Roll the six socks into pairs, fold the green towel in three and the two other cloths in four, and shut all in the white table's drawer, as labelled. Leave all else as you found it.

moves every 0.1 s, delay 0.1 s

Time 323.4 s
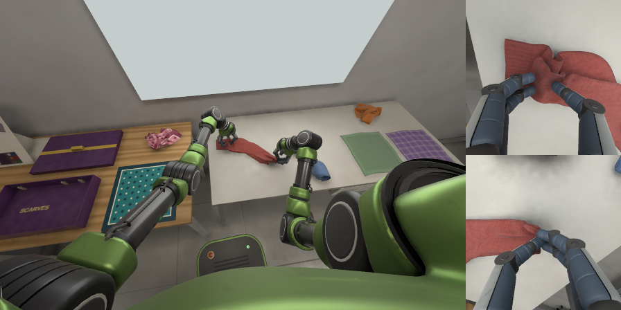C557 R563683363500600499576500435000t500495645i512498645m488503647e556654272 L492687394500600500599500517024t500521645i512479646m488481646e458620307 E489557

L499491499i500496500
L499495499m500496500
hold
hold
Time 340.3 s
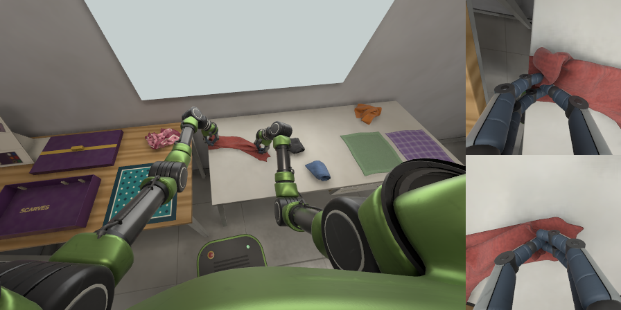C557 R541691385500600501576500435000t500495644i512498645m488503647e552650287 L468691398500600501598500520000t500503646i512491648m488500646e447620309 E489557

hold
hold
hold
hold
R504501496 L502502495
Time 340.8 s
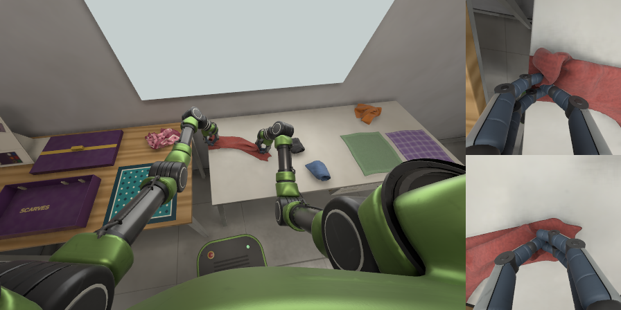C557 R542691385500600501576500435000t500495644i512498645m488503647e553650288 L468691398500600501598500520000t500503646i512491648m488500646e447620309 E489557

R507501493 L505502491
R510501488 L509502487
R512501485 L511501484
R514501483 L513502482
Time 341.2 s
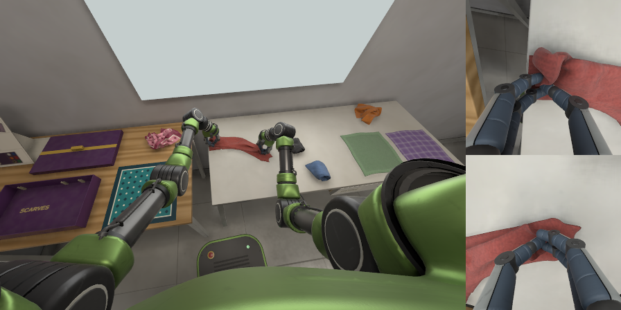C557 R545691382500600501576501435000t500495644i512498645m488503647e553651285 L471691395500600501598500520000t500503646i512491648m488500646e448624305 E489557

R514501482 L513502482
R514501483 L513502482
R514501483 L513502482
R515501483 L513502481
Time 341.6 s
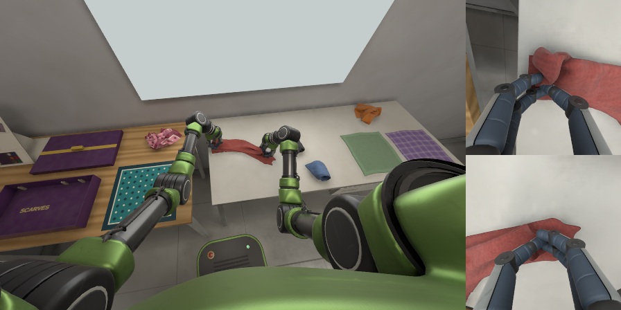C557 R548691378500600501576501435000t500495644i512498645m488503647e554652282 L474691391499600501598500520000t500503646i512491648m488501646e449628301 E489557

R515501482 L513502481
R514501482 L513502481
R514501482 L513502482
R514501482 L513502482
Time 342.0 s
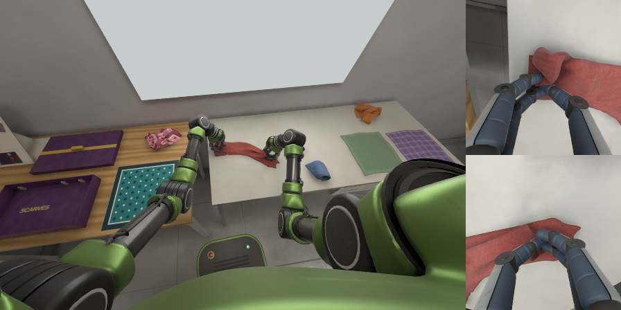C557 R553691372500600501576501435000t500495644i512498645m488503647e554653277 L479691385499600501598500520000t500503646i512491648m488501645e451633296 E489557

R514501483 L513502482
R514501483 L513502482
R514501483 L513502482
R512501485 L511502485
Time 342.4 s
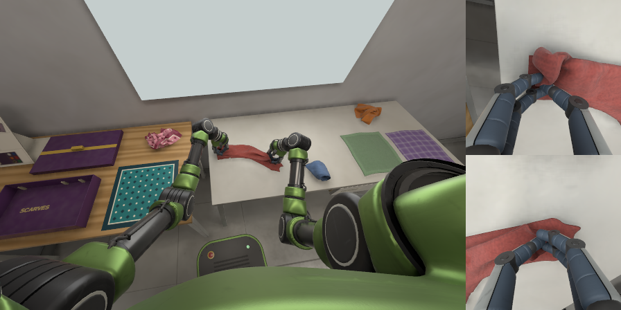C557 R558691367500600501576501435000t500495644i512498645m488503647e555654272 L484691380500600501598500520000t500503646i512491648m488501645e452637290 E489557

R509501489 L508502488
R505501493
L502502495
hold
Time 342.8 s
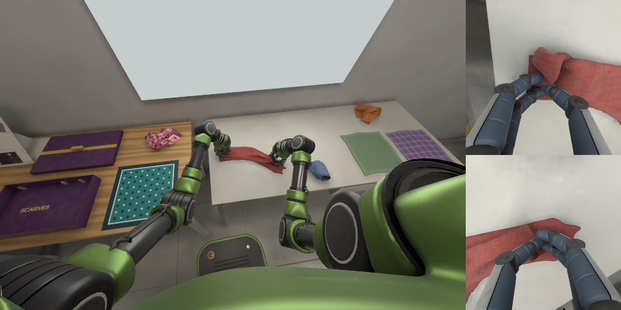C557 R560691364500600501576501435000t500495644i512498645m488503647e555654270 L486691377499600501598500520000t500503646i512491648m488501645e453639288 E489557

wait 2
R501497498 L499498499
R501493499 L499494499
R501487501 L500488501
R500482503 L500483502
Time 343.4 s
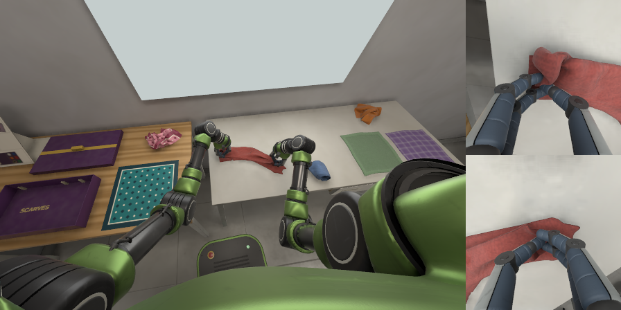C557 R560690364500600500576500435000t500495644i512498645m488503647e555654270 L486690377499600501598500520000t500503646i512491648m488500646e453639288 E489557

R500480504 L501480503
R500480504 L501480504
R502480505 L503480505
R504481507 L505481506
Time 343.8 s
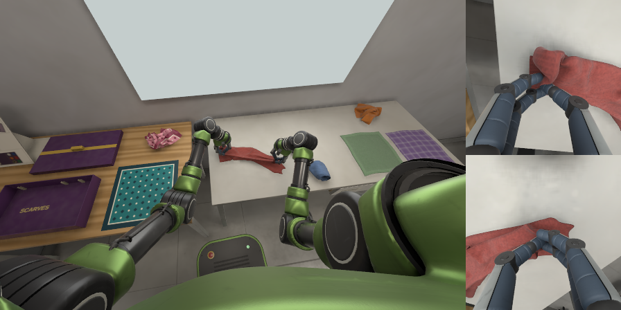C557 R560685365500600500576500435000t500495644i512498645m488503647e555654273 L486685378499600501598500520000t500503646i512491648m488500646e453638289 E489557

R507483508 L508483506
R509485509 L510485506
R511486509 L511486506
R511488508 L511487506
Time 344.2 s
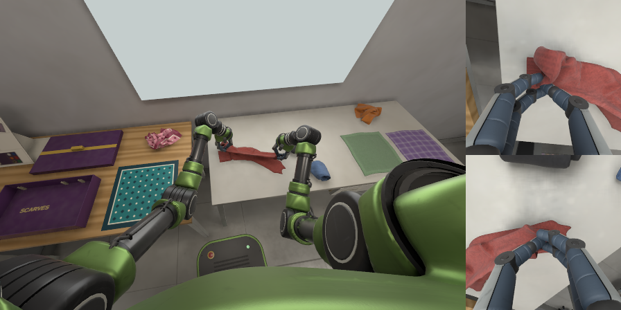C557 R562679368500600500576500435000t500495644i512498645m488503647e557653277 L489679380499600500598501520000t500503646i512491648m488500646e455635292 E489557

R507494502 L507495500
R502503495 L503503494
R499510489 L499511488
R498513486 L498513486
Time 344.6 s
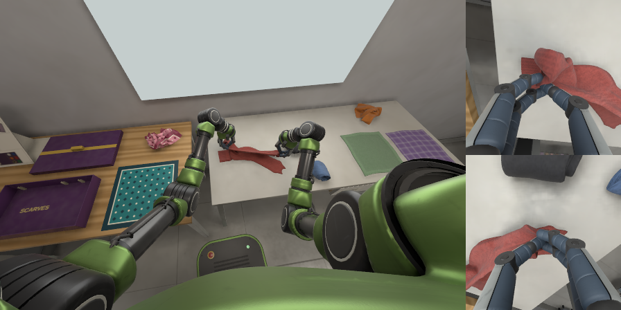C557 R565678369500600500576500435000t500495644i512498645m488503647e557652278 L491678380499600500598501520000t500503646i512491648m488500646e456635292 E489557

R498514485 L497514486
R497515486 L497515486
R497515486 L497516486
R497515487 L497516486
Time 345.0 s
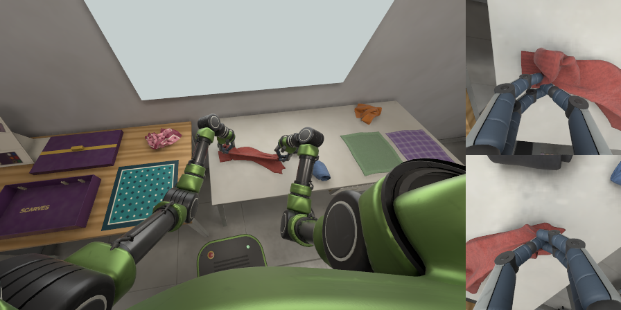C557 R565682365500600500576500435000t500495644i512498645m488503647e556653274 L491682377499600501598500520000t500503646i512491648m488500646e455637289 E489557

R498515486 L497515487
R498515487 L498515487
R498513490 L498513490
R498510493 L499510492
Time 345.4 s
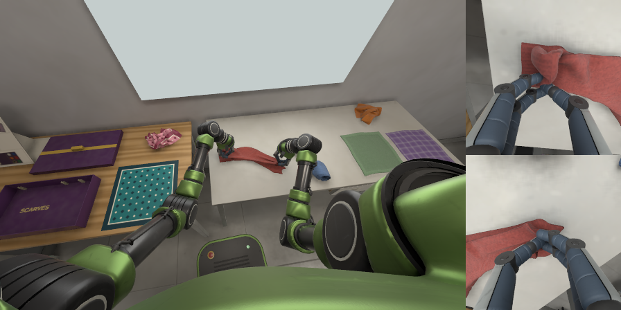C557 R564687361500600500576500435000t500495644i512498645m488503647e555654269 L490687373499600500598501520000t500503646i512491648m488500646e454640285 E489557

L499505496
L499502498
hold
hold
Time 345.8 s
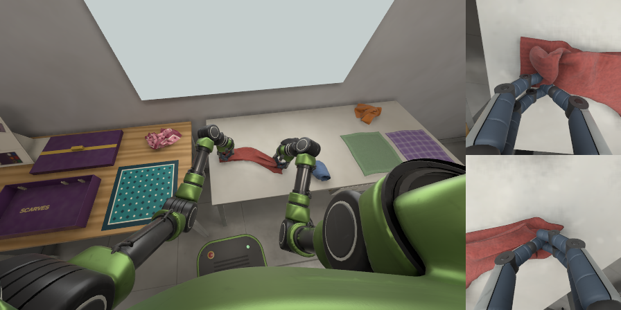C557 R564690360500600500576500435000t500495644i512498645m488503647e554655267 L490690371499600501598500520000t500503646i512491648m488500646e454641283 E489557

R500499499
hold
Rt500520489i500488493m500483491 Lt500478486i500520490m500514492
Rt500506495i500502498m500497496 Lt500495494i500507495m500499497
Rt500489500i500513500m500512499 Lt500514499i500492498m500488500
Rt500483501i500519501m500513499 Lt500520500i500486499m500482500
Rt500480502i500519502m500519501 Lt500522502i500484501m500484502
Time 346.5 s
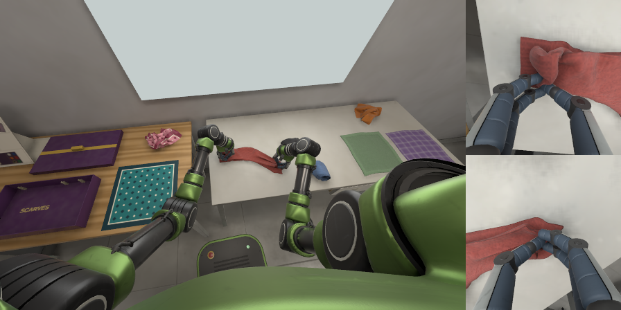C557 R564690360500600500576500435000t500494643i512502644m488506645e554655267 L490690371499600500598501520000t500505644i512490646m488497644e454641283 E489557

Rt500488501m500512501 Lt500513501i500490501m500485502
Rt500496501i500507501m500506501 Lt500505500i500496500
Lt500499500
Ri500500501 Lt500499500i500501500
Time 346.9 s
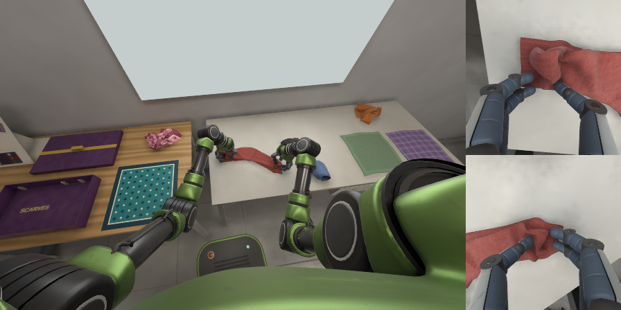C557 R564690360500600500576500435027t500476645i512520646m488522646e554655267 L490690371499600500598501520030t500525645i512476647m488479647e454641283 E489557

Rt500501500i500501500
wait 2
R500499498 L496499499
R502498497 L493498500
R503497496 L489496501
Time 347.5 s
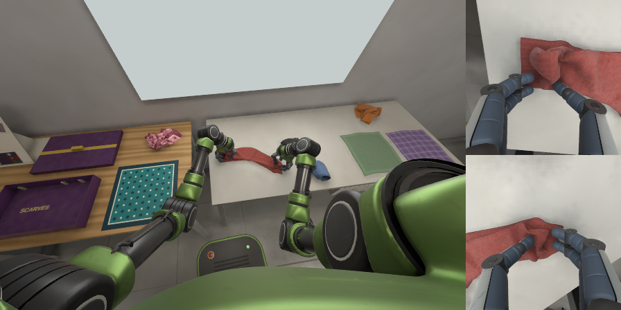C557 R564690359500600500576500435027t500477646i512522646m488522646e554655267 L489690371499600500598501520030t500524645i512477646m488477647e454642283 E489557

R504494496 L488493502
R503492495 L488490503
R503489495 L490488503
R502487496 L492487503
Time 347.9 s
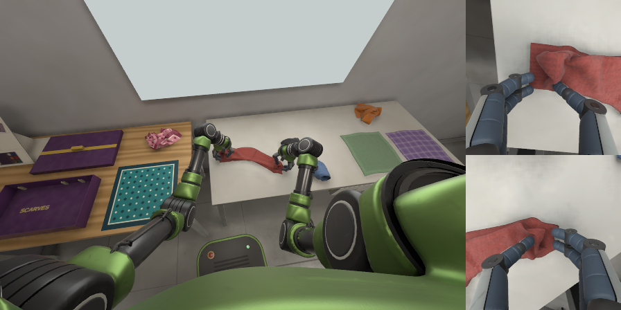C557 R565688358500600500576500435027t500477646i512522646m488522646e555655266 L486687372499600501598500520030t500524645i512477646m488477647e452641284 E489557

R502486497 L494486504
R502487498 L498485504
R501488498 L501485505
R501489498 L505486504
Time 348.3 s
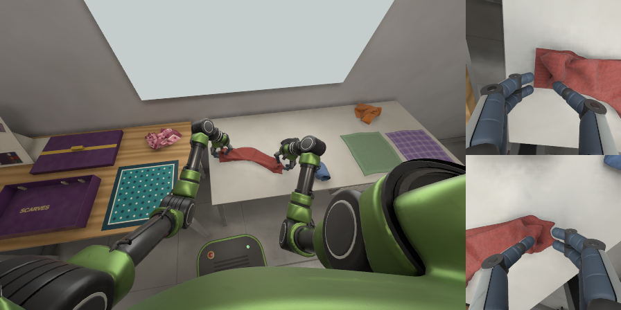C557 R566684358500600500576500435027t500477646i512522646m488522646e555655267 L484684374499600501598500520030t500524645i512477646m488477647e452640285 E489557

R500490498 L508487504
R500491498 L510488503
R500492499 L510488503
R499494499 L509491502
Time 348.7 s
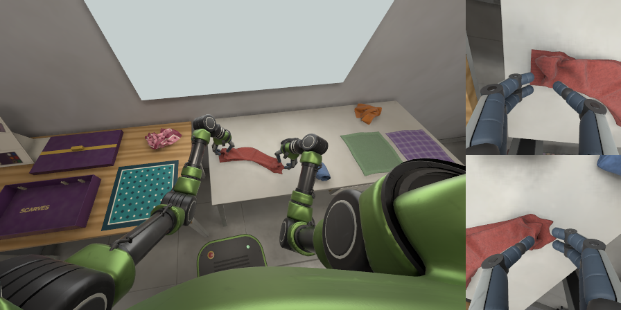C557 R566681357500600500576500435027t500477646i512522646m488522646e555654268 L488679376499600500598501520030t500524645i512477646m488477647e454638288 E489557

R499496499 L507494501
hold
hold
hold
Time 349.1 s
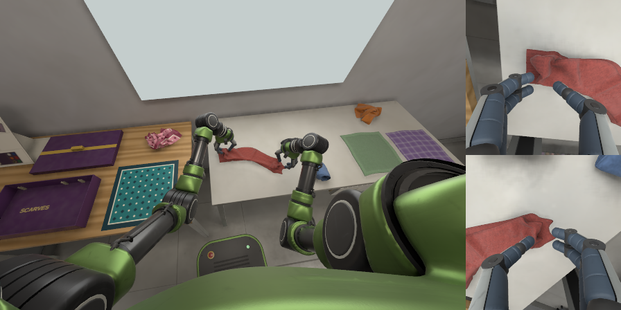C557 R566680357500600500576500435027t500477646i512522646m488522646e555654268 L489678376499600500598501520030t500524645i512477646m488477647e455638289 E489557

hold
R499500499500499500500 L491493497502500500500
R498502500 L482488495504500501500
R497504500 L471481492507500501500
R496505501501499501500 L463478489509500502500
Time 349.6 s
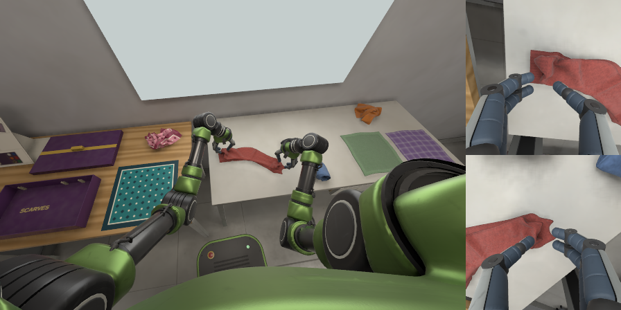C557 R566681358500600500576500435027t500477646i512522646m488522646e555654268 L486675375499600503598500520030t500524645i512477646m488477647e454638288 E489557

R496506500 L458478487510500502500
R496506501501499501500 L455480485509500502500
R497506501 L454484484509500502500
R497506501501499501500 L453488484508500502500
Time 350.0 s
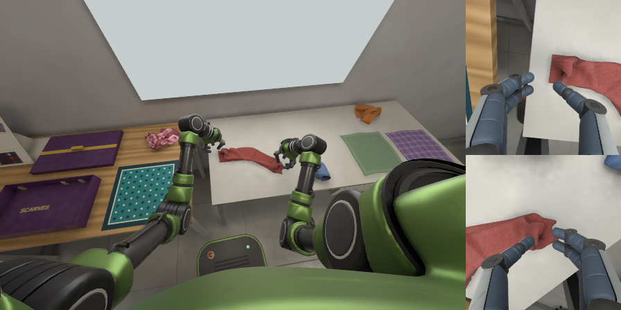C557 R565683358499600501577502436027t500477646i512522646m488522646e555654268 L471668371497599515598500520030t500524645i512477646m488477647e447644279 E489557

R497507500 L453491482508500502500
R496507500 L453492481508500502500
R497507500 L454493479508500502500
R497506500 L454494478507500502500
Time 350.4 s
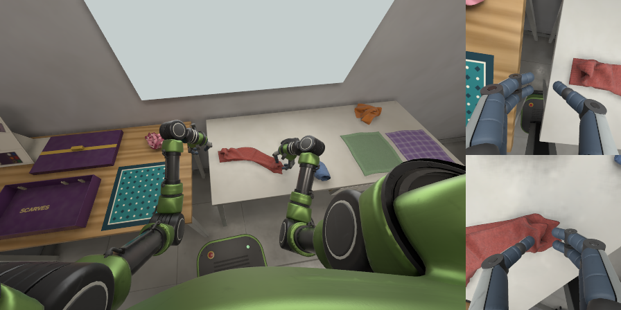C557 R564685359498600501577502437027t500477646i512522646m488522646e555655267 L457665367495597524598500520030t500524645i512477646m488477647e444648273 E489557

R497507500501500501500 L454495477506500502500
R497507500 L455495476506500502500
R498507500 L456496476506500502500
R498507499 L456497474506500501500
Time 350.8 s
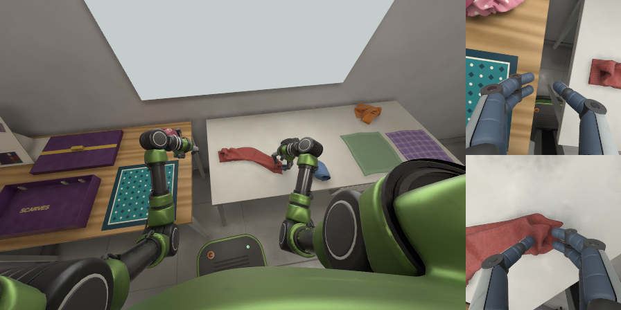C557 R563688359497600502577503437027t500477646i512522646m488522646e555655267 L442664360494595531598500520030t500524645i512477646m488477647e440651264 E489557

R499507499 L456497474505500501500
R499507499 L457498474505500501500
R499506499 L465499478
R500505499 L475500483502500501500
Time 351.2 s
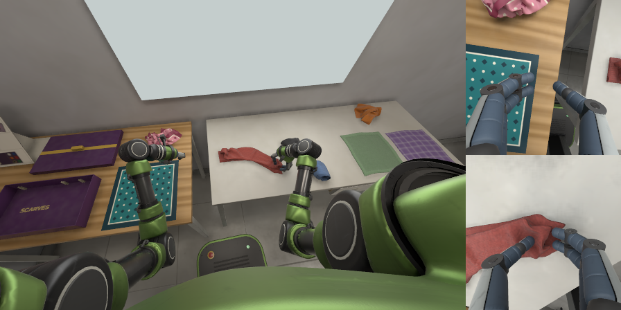C557 R563690359497600502577504437027t500477646i512522646m488522646e555655266 L428663352493592537598500520030t500524645i512477646m488477647e437653256 E489557

L486499490
hold
hold
hold
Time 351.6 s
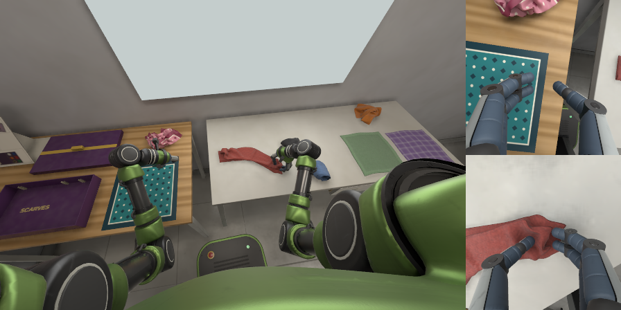C557 R563691359497600502577504437027t500478645i512522646m488522646e555655266 L423663348492592538598500520030t500524645i512477646m488477647e437653253 E489557

hold
R500500499
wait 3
Rt500505500i500496500m500495500
hold
Rt500505500i500496500m500495500
Rt500505500i500496500m500495500
Rt500505500i500496500m500495500
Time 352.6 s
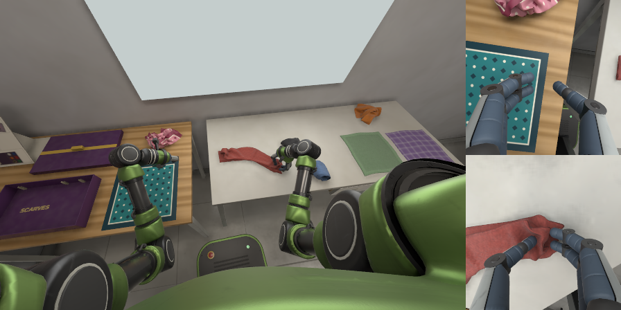C557 R563691359497600502577504437018t500482645i512518646m488517647e555655266 L423663348492592538598500520030t500524645i512477646m488477647e437653253 E489557

Rt500505500i500496500m500495500
Rt500505500i500495500m500495500
Rt500505500m500495500
Rt500505500i500495500m500495500
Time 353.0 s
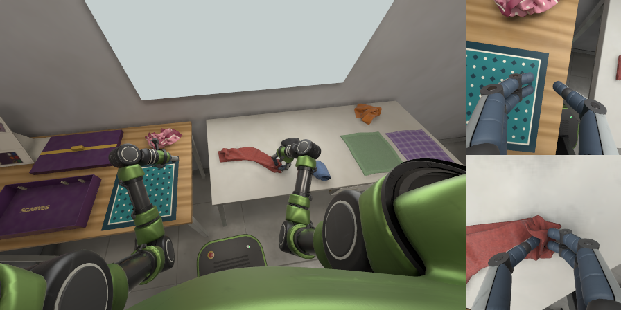C557 R563691359497600502577504437010t500486646i512514646m488512647e555655266 L423663348492592538598500520030t500524645i512477646m488477647e437653253 E489557

Rt500506500i500495500m500495500
Rt500506500i500495500m500494500
Rt500506500i500495500m500494500
Rt500501499i500494500m500493499 L501500500
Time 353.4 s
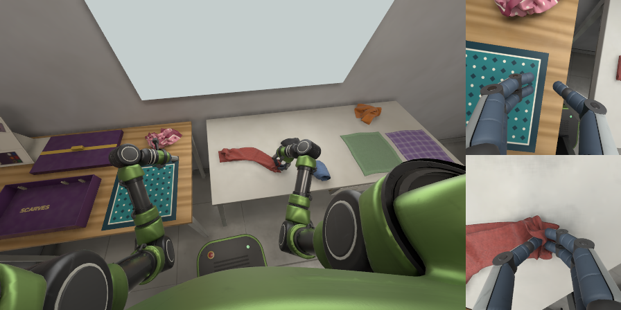C557 R563691359497600502577504437001t500491647i512509647m488508648e555655266 L423663348492592538598500520030t500524645i512477646m488477647e437653253 E489557

R500502499500500500500i500494500m500492499
Ri500493499
Rt500507497i500495497m500494497 L500499499
Rt500517493i500489494m500487493 L500499499
Rt500525487i500483490m500481489
Rt500527484i500480489m500479488
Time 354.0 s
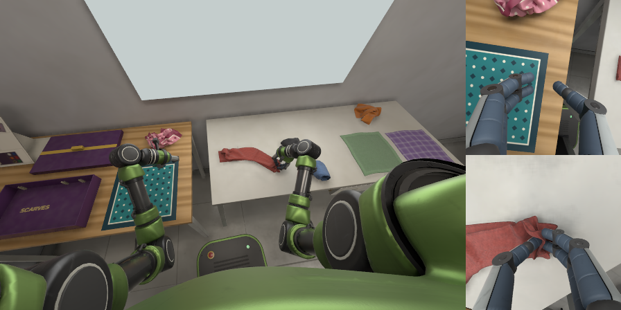C557 R563691360497600503577504437000t500491646i512505647m488504648e555655266 L423663349492592538598500520030t500524645i512477646m488477647e437653253 E489557

Rt500526485m500479488
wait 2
R500498499
R500495500499500499500
R500491501498500498500
R499487502498500497500
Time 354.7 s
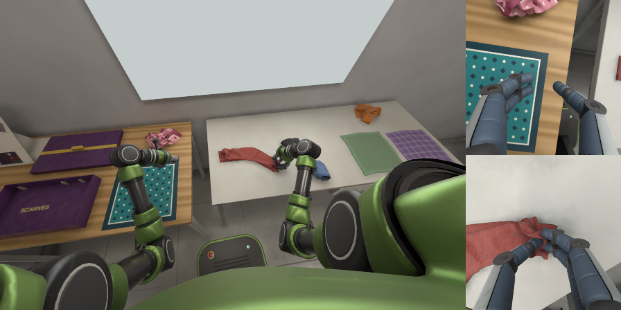C557 R563690359497600502577503437000t500492645i512505647m488504647e554655266 L423663349492592538598500520030t500524645i512477646m488477647e437653253 E489557

R498485502497500496500
R497484502497500496500
R496485503497500496500
R495487504497500496500
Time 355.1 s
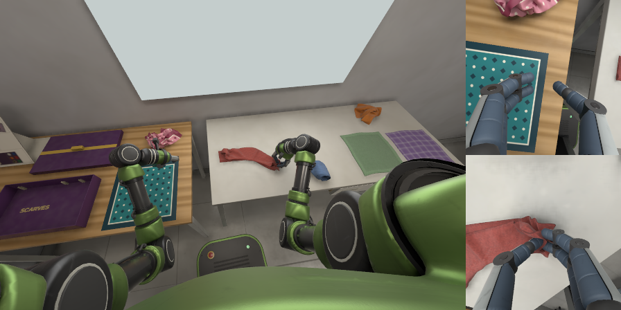C557 R562685360502600498577497437000t500492645i512505647m488504647e555654270 L423663348492592538598500520030t500524645i512477646m488477647e437653253 E489557

R495489504497500496500
R495492503497500497500
hold
hold
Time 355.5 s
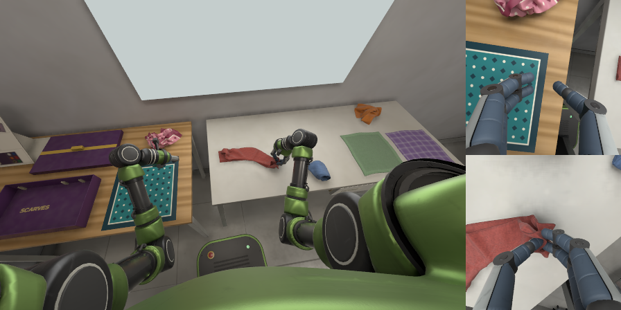C557 R561682362506600495577492437000t500492645i512505647m488504647e555654273 L423663348492592538598500520030t500524645i512477646m488477647e437653253 E489557

hold
hold
R498497501499500498500
R495495503497500495500
R492492506494500492500
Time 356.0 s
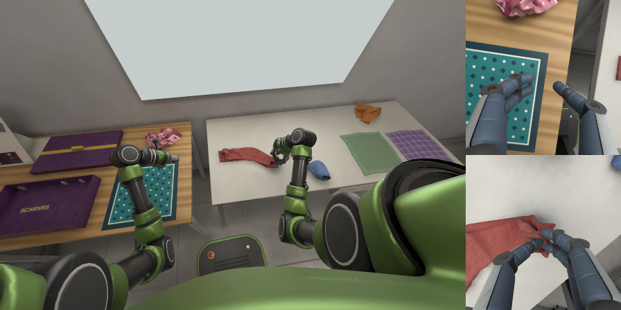C557 R560682362508599494577490437000t500492645i512505647m488504647e555653274 L423663348492592538598500520030t500524645i512477646m488477647e437653253 E489557

R490492507492500490500
R487493510490500488500
R486496510489500487500
R485499511489500487500
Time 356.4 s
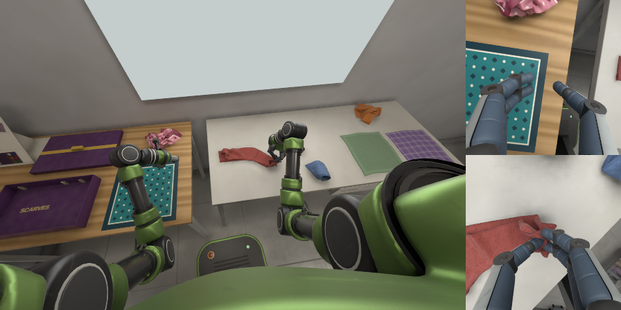C557 R557680364518597485575476438000t500492645i512505647m488504647e554652280 L423663348492592538598500520030t500524645i512477646m488477647e437653253 E489557

R486502511490500488500
R486505510491500488500
R487507510491500488500
R487508509491500488500
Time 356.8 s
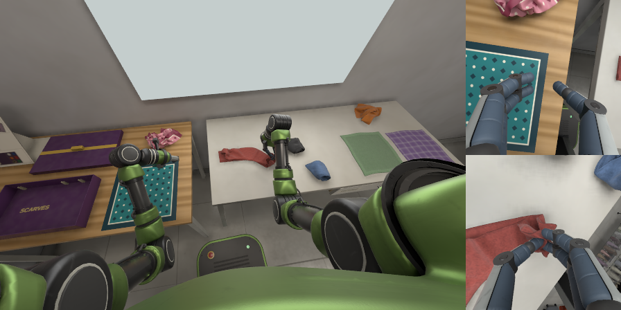C557 R553681368532591473570458442000t500492645i512505647m488504647e551649289 L423663348492592538598500520030t500524645i512477646m488477647e437653253 E489557

R488509509490500488500
R489511508491500489500
R490513507491499489500
R492511505493499491500
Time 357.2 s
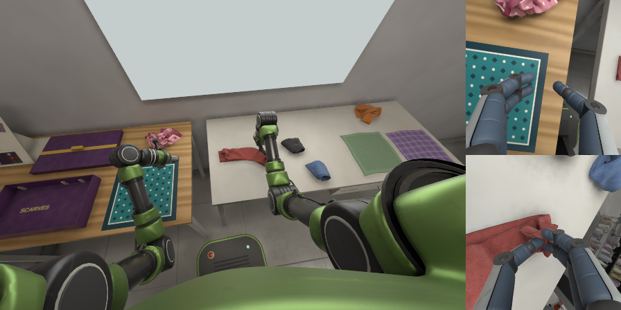C557 R549684371544582463563443448000t500492645i512505647m488504647e547646297 L423663348492592538598500520030t500524645i512477646m488477647e437653253 E489557

R495508503495500494500
R497504501498500497500
hold
hold
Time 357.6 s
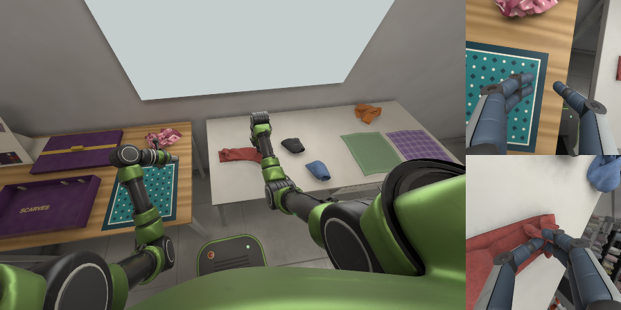C557 R548687372550577459559436452000t500492645i512505647m488504647e544643301 L423663348492592538598500520030t500524645i512477646m488477647e437653253 E489557

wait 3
R501500499
R502501500
hold
hold
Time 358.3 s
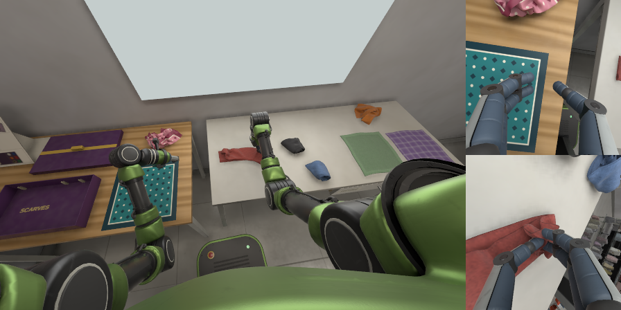C557 R548687372550577459559436452000t500492645i512505647m488504647e544643302 L423663348492592538598500520030t500524645i512477646m488477647e437653253 E489557

hold
R500499499
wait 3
Rt500518490i500487493m500486492
Rt500502497i500501498m500501497
Rt500490500i500512499m500513499
Rt500487501i500513500m500515500
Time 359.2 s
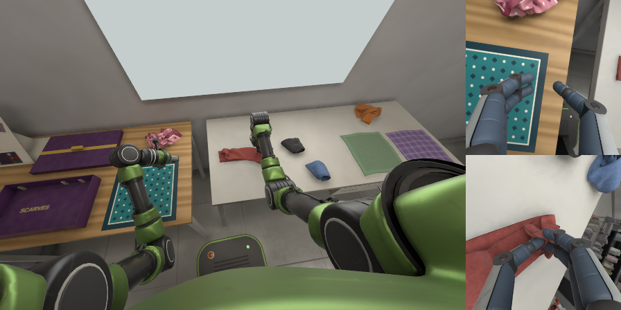C557 R548687372550577459559436451000t500492644i512507646m488506646e544643302 L423663348492592538598500520030t500524645i512477646m488477647e437653253 E489557

Rt500486502i500514501m500515501
Rt500493501i500507501m500507501
Rt500496500i500502500m500501500
Rt500499500i500499500
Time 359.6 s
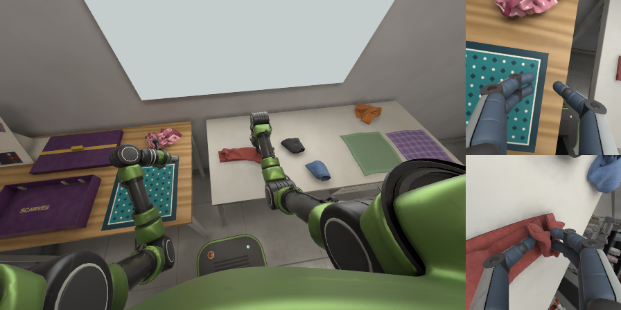C557 R548687372550577459559436452024t500479645i512520647m488520647e544643301 L423663348492592538598500520030t500524645i512477646m488477647e437653253 E489557

Rt500501500
Rm500498499
Rt500505499i500496499m500496499
Rt500507497i500494498m500494498
Rt500505498i500495499m500496499
Rt500502500i500498500
Rt500499501i500501500m500500501
Ri500501501m500501501
